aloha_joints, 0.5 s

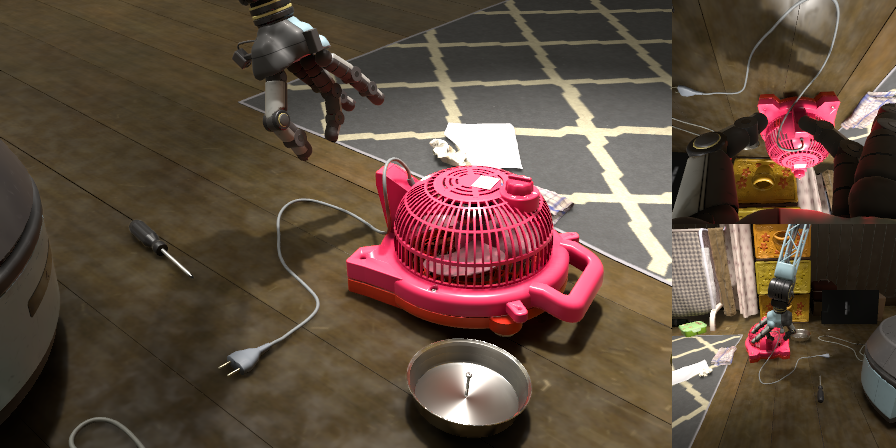R joints -4 77 31 100 75 -48 -114, 669 226 197, 30 -25 -92, 71 70 4, 41, tips 0 -34 175, 30 121 160, 0 30 177, -30 123 158. Torso joints 132. Camera 544 -824 707, 12 84 -53, 99 -14 1
[-0.067, 1.348, 0.539, 1.749, 1.309, -0.845, -1.990, 0.27, 0.000, -0.034, 0.175, 0.030, 0.121, 0.160, 0.000, 0.030, 0.177, -0.030, 0.123, 0.158, 0.132]

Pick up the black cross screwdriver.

[-0.035, 1.391, 0.586, 1.910, 1.224, -0.812, -1.753, 0.26, 0.000, -0.034, 0.176, 0.030, 0.124, 0.157, 0.000, 0.032, 0.178, -0.030, 0.125, 0.157, 0.132]
